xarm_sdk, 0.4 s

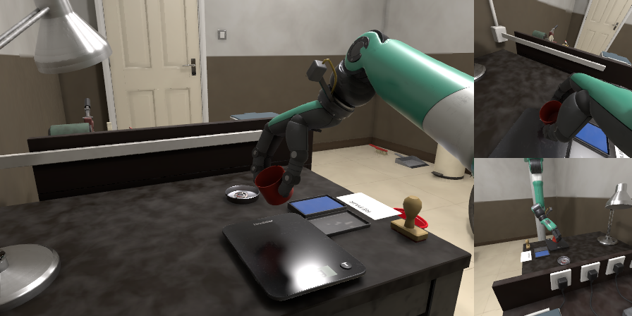R 544 43 107, -7 35 -94, 99 13 -3, 53, tips 22 20 153, 30 92 154, 6 93 154. Camera 28 320 327, 89 -35 -29, -37 -93 -1
arm.set_servo_cartesian([543.8, 43.1, 107.2, -178.3, -20.6, 96.9])
arm.set_gripper_position(375)
arm.move_thumb(21.8, 19.7, 153.1)
arm.move_index(29.9, 92.4, 154.2)
arm.move_middle(5.9, 92.8, 154.0)

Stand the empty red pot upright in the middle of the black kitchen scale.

arm.set_servo_cartesian([508.2, 47.6, 93.1, -179.3, -37.7, 94.9])
arm.set_gripper_position(268)
arm.move_thumb(21.8, 29.0, 151.5)
arm.move_index(29.7, 86.2, 153.3)
arm.move_middle(6.0, 89.3, 153.2)
